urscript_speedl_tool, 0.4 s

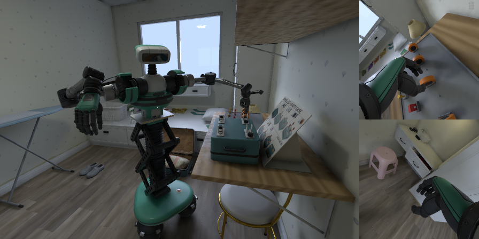R -323 219 613, 1 100 0, 7 0 -100, 42, tips 15 18 125, 21 75 125, 4 76 125, -12 76 122, -28 78 109. L 523 379 1342, -1 100 -1, -35 -1 -94, 30, tips 15 -24 125, 23 -70 125, 6 -70 125, -10 -40 66, -21 -39 60. Base. Camera 1336, -1 30 95, 100 4 0

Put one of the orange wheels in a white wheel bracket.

speedl(in_tool([0.000, 0.000, 0.000, 0.00, 0.00, 0.00]), a=5) # right
rq_move(143) # right
set_thumb([0.000, 0.000, 0.000]) # right
set_index([0.000, 0.000, 0.000]) # right
set_middle([0.000, 0.000, 0.000]) # right
set_ring([0.000, 0.000, 0.000]) # right
set_little([0.000, 0.000, 0.000]) # right
speedl(in_tool([-0.010, -0.009, 0.016, 0.02, 0.01, -0.02]), a=5) # left
rq_move(173) # left
set_thumb([0.000, 0.000, 0.000]) # left
set_index([0.000, 0.000, 0.000]) # left
set_middle([0.000, 0.000, 0.000]) # left
set_ring([0.000, 0.000, 0.000]) # left
set_little([0.000, 0.000, 0.000]) # left
set_base([0.000, 0.000, 0.000])
